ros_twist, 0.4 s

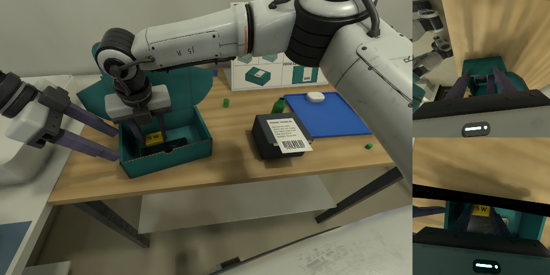R 506 28 28, 19 1 -98, 4 -100 0, 51. L 462 117 82, 3 -50 -86, 100 8 -1, 70. Base. Head -17 49. Camera 144 -23 402, 63 -19 -75, -29 -96 0

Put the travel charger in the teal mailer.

right_twist: {linear: {x: -0.003, y: 0.000, z: 0.000}, angular: {x: 0.00, y: 0.00, z: 0.00}}
right_gripper: {position: 0.066}
left_twist: {linear: {x: 0.000, y: 0.000, z: 0.000}, angular: {x: 0.00, y: 0.00, z: 0.00}}
left_gripper: {position: 0.070}
cmd_vel: {linear: {x: 0.000, y: 0.000}, angular: {z: 0.000}}
head: {pan: 0.00, tilt: 0.00}
